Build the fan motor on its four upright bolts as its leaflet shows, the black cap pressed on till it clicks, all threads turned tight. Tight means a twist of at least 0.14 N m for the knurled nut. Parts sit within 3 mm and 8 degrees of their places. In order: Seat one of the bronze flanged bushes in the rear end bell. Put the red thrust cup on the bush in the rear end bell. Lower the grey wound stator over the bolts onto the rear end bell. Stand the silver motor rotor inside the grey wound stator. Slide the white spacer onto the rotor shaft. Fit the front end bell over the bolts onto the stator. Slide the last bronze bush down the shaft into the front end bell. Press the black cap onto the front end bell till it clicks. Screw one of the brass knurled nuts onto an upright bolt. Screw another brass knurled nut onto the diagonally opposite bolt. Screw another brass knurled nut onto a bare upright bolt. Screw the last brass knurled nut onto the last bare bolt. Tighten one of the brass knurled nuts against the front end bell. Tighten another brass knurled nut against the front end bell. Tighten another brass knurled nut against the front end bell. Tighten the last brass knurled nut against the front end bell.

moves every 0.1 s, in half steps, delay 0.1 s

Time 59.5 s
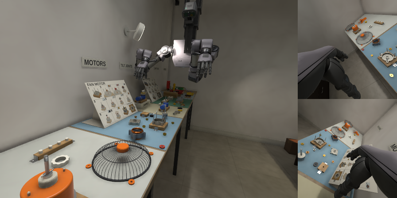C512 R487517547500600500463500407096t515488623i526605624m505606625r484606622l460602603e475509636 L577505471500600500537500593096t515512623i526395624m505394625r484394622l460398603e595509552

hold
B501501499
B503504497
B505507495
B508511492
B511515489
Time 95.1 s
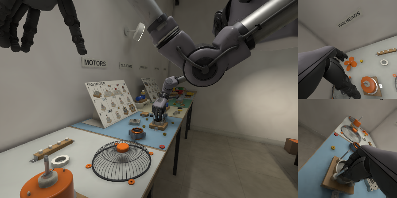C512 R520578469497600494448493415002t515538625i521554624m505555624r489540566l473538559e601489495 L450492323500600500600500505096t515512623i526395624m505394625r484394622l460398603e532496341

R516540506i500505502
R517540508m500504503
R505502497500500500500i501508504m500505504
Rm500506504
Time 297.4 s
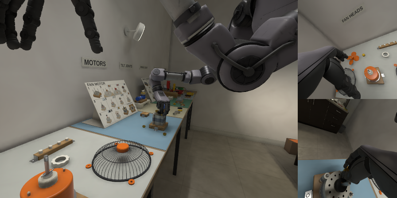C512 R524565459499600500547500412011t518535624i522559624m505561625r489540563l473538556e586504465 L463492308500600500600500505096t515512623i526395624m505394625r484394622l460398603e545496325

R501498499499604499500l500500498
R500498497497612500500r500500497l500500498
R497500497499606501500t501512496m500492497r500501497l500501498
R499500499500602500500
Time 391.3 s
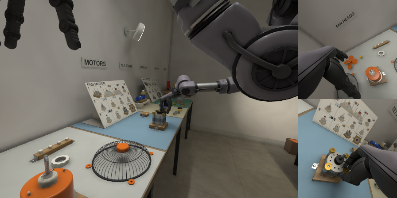C512 R528565471501600501419500559017t515529624i522561626m505561626r489540565l473538559e624506428 L458492303500600500599500484096t515512623i526395624m505394625r484394622l460398603e542496303

R499500499499542501500t501516495i500495497m500496497r500500497
R499500501499588501500t501510498i500497499m500497499l500500497
R497500503499610501500i500496499m500496499r500500497l500500498
R497500503500612500500t502509498i500495499m500495498r500500497l500500498
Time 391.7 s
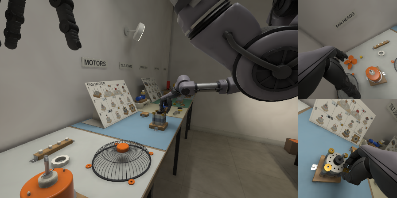C512 R528565471500600500435500576012t515533623i522560624m505561624r489540563l473538557e621509424 L458492303500600500599500484096t515512623i526395624m505394625r484394622l460398603e542496303

R499500501500614500500t502511497l500500498
R499500501501614499500t502513496i500495498m500495498r500500497l500500498
R499500501501614499500t502514496i499493498m500493498l500501498
R499500501501614499500t501510497i500495498m500495498
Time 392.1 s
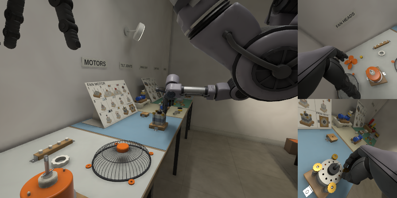C512 R528565472499600500512500599012t515533624i522560625m505561624r489540560l473538555e600516412 L458492303500600500599500484096t515512623i526395624m505394625r484394622l460398603e542496303

R500500503499612499500t500503499i500498500m500498499r500500501l500500501
R500500500499606499500t500499500i500501500m500500499
R501498499500568497500m500501500
R501500499500520497500t501499500i500501500
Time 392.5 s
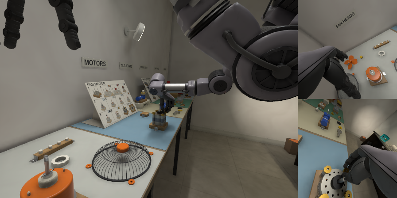C512 R528565472499600500580501560014t514533624i522560625m505562625r489540560l473538555e576509411 L458492303500600500599500484096t515512623i526395624m505394625r484394622l460398603e542496303

R500502500499460499500t501498500i500501500m500501500
R499502499500412500500t501498500i500501500
R501502496501392499500t501497500
R503500497501388499500i500501500
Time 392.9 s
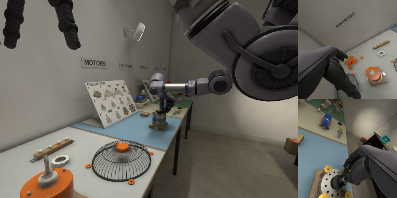C512 R528565472499600500566500575016t515532624i522562625m505563625r489541560l473538555e582512410 L458492303500600500599500484096t515512623i526395624m505394625r484394622l460398603e542496303

R500500500500390500500
R500500500500388500500t500501500
R501500499500388500500t500500501i500501500r500500503l500500502
R501500499499388501500t500501500i500499500m500499500r500500506l500500505
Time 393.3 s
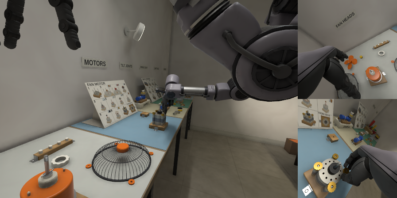C512 R528565471501600501488500599019t515530624i522563625m505563625r489541560l473538555e606516414 L458492303500600500599500484096t515512623i526395624m505394625r484394622l460398603e542496303

R501500501499390501500t500504500i500496500m500496500l500500504
R501498501499396501500t500504499i500499500m500499500r500500503
R501496501499436501500t501508498i500498499m500498499r500500499l500500499
R499498501497484503500t501512496i500496498m500496498r500500497l500500497
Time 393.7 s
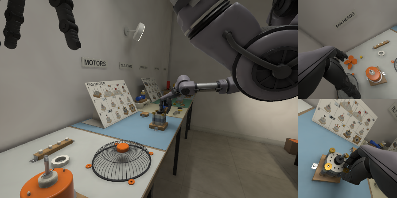C512 R528565471501600501420500559015t515532624i522561625m505562625r489540566l473538559e624506428 L458492303500600500599500484096t515512623i526395624m505394625r484394622l460398603e542496303

R497500500497542503500t501513496i500494498m500494498
R497500503499588501500t501513496r500500497l500500498
R497500503500608500500r500500497l500500498
R497500503500614500500l500500498
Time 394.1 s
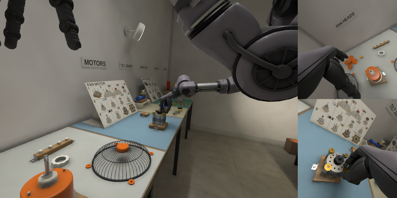C512 R528565471500600500434500575012t515534624i522560624m505561625r489540562l473538556e622509425 L458492303500600500599500484096t515512623i526395624m505394625r484394622l460398603e542496303

R497500503501616499500r500500497l500500498
R499498501501614499500l500501498
R499498501501616499500r500501497l500501498
R500500503501614499500t501509497i500496499m500496498
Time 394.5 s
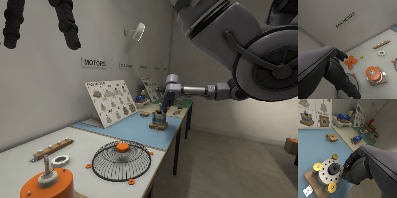C512 R528565471499600500512500599012t515534624i522560624m505561625r489540559l473538554e600516412 L458492303500600500599500484096t515512623i526395624m505394625r484394622l460398603e542496303

R500500503501614499500t500503499i500499499m500498499r500500501l500499500
R501498501499608499500t500499500i500501500m500501500l500499501
R501498499499568499500
Rt501499500i500501500l500500501
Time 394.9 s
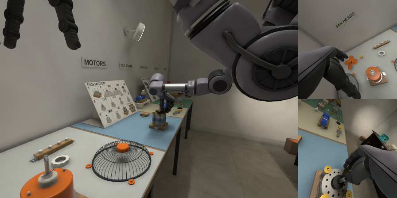C512 R528565472499600500581501559014t514533624i522561624m505562625r488541559l473538553e576508411 L458492303500600500599500484096t515512623i526395624m505394625r484394622l460398603e542496303

Rt502499500i500501500m500501500
Rm500501500
R497500500501494499500t502499500
R497500500501456499500
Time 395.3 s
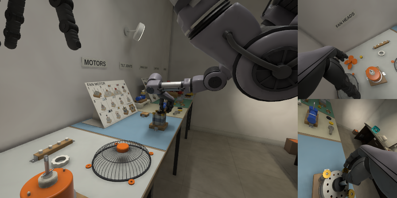C512 R528565472499600500586501550016t514532624i522562624m505563625r488541559l473538554e573506412 L458492303500600500599500484096t515512623i526395624m505394625r484394622l460398603e542496303

R499500499500412500500
R501502496500392497500t502499500i500499500
R501502499501388499500t501498500
R500500500500386500500t500499500
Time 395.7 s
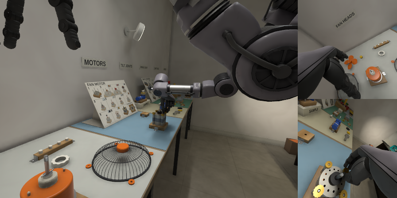C512 R528565472500600500549500587017t516532624i522562624m505564625r488541559l473538554e588514410 L458492303500600500599500484096t515512623i526395624m505394625r484394622l460398603e542496303

R503500500500386500500t499500500
R501500499501388501500t499500500i500501500r500499502l500500502
R501498499501388501500t499500501i500501501m500499500r500499507l500500505
R501498499500390500500t500503501i500498501m500496500
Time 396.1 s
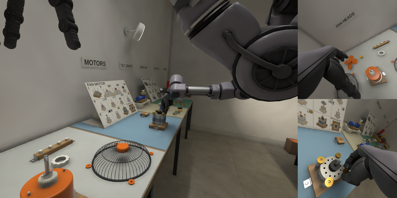C512 R528565471500600501467500594017t515531624i522562624m505564625r489540559l473538555e612514417 L458492303500600500599500484096t515512623i526395624m505394625r484394622l460398603e542496303

R503498500499398501500
R501498501499434501500t500505498i500498499
R501498501499482501500t500510496i500497498m500496498r500501498l500500498
R499500499499536501500t501514495i500494498m500495497r500500497
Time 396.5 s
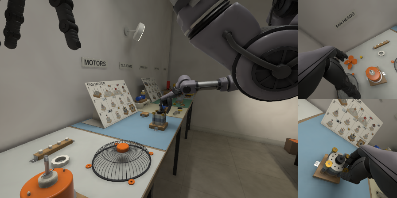C512 R528565471500600501416500555014t516532625i522561626m505561625r489540566l473538559e625504430 L458492303500600500599500484096t515512623i526395624m505394625r484394622l460398603e542496303

R499500501499578501500t501514496m500494497r500500497l500500498
R496500502500596500500r500500497l500500498
R497500503500598500500r500500497l500500498
R500498503500600500500r500500497l500500498
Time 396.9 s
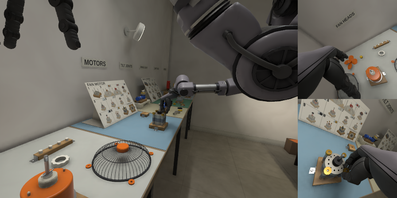C512 R528565471500600500446500584012t514533624i522559625m505561625r489540562l473538556e619511422 L458492303500600500599500484096t515512623i526395624m505394625r484394622l460398603e542496303

R500500503501598499500t504513496m500493497r500500497l500500498
R500500503501600499500
R500500503500600497500t503510497i500497499m500495498
R503500503500596497500t501503499i500499500m500498499r500500501
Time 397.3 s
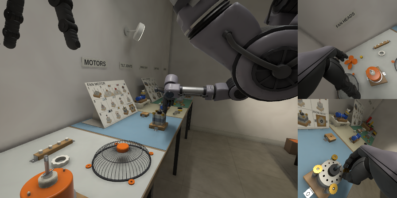C512 R527565471498600500516500599012t514534624i521558625m505562625r489540559l473538554e599516412 L458492303500600500599500484096t515512623i526395624m505394625r484394622l460398603e542496303

R504500501500592497500t499499500i500502500m500499500l500500501
R504500498501558499500t499499500m500500499
R503500497t500499500i500502500
R503502497499502499500t500499500m500501500
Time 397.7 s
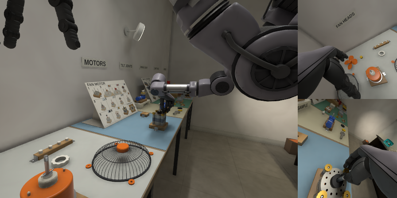C512 R527564472500600501570500572015t513532624i522560625m505563625r489540560l473538554e580511410 L458492303500600500599500484096t515512623i526395624m505394625r484394622l460398603e542496303

Rt500498500i500502500
R500500500500500500500
hold
R500500500500492500500
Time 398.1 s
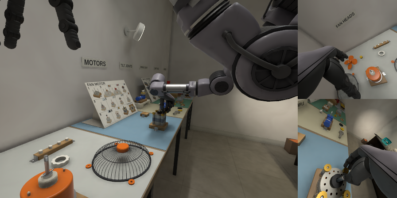C512 R528565472500600500571500571018t513531624i522563625m505564625r489540560l473538555e580511410 L458492303500600500599500484096t515512623i526395624m505394625r484394622l460398603e542496303

R499500501500458500500
R500500500500420500500i500499500
R503502497500404500500
R501500499500400500500i500501500r500500503l500500502
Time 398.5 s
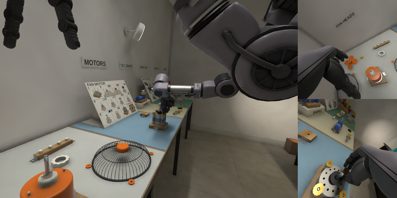C512 R528565472500600500546500589018t513530624i522563625m505564625r489540560l473538555e589514410 L458492303500600500599500484096t515512623i526395624m505394625r484394622l460398603e542496303

R500498500501400501500t501499500r500500504l500500503
R500498500500404503500
R501502499499440501500r500500503l500500502
R499502499i500501501l500500502
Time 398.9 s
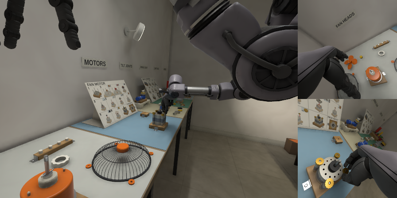C512 R528565471500600501475499597019t514529624i522564625m505564625r489540563l473538557e611515416 L458492303500600500599500484096t515512623i526395624m505394625r484394622l460398603e542496303

Rr500500502
R500502500
R501502501500500500500t501502501i500497500m500496500r500500501
Rt501504501i499493500m500495500
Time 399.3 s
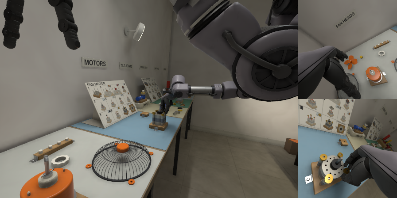C512 R528565471500600500466500594020t514529624i522565626m505564625r489540566l473538559e613514417 L458492303500600500599500484096t515512623i526395624m505394625r484394622l460398603e542496303

R500500500m500495500
Rt500506500m500499500
Rt501514496i500494498m500493497r500500499l500500499
Rt502523491i499490495m500489494r500500497l500500497
Rt502518493i499492496m500491495
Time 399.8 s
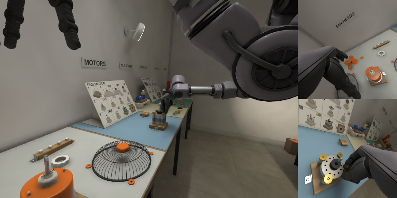C512 R528565471500600500465499594013t515532625i522559626m505561626r489540566l473538559e613514418 L458492303500600500599500484096t515512623i526395624m505394625r484394622l460398603e542496303

Rt501514495i500494497m500492496r500500497
Rt501515495i499493498r500500497l500500498
Rt502519493i499491497m500489496l500500498
Rt502521492i499490497m500489495r500500497l500500498
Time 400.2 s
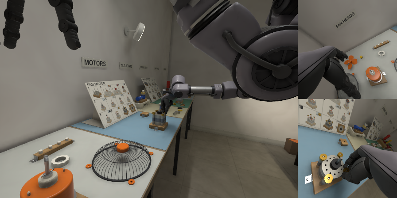C512 R528565471500600500465500594012t515533624i522559625m505561625r489540562l473538556e613514417 L458492303500600500599500484096t515512623i526395624m505394625r484394622l460398603e542496303

R501500501500520500500l500501498
R500500503500554500500r500501497l500501498
R500498500500560500500t502523491i499489496m500488495l500501498
R500498500500534500500t504521492i499491497m500489495r500501498l500501498
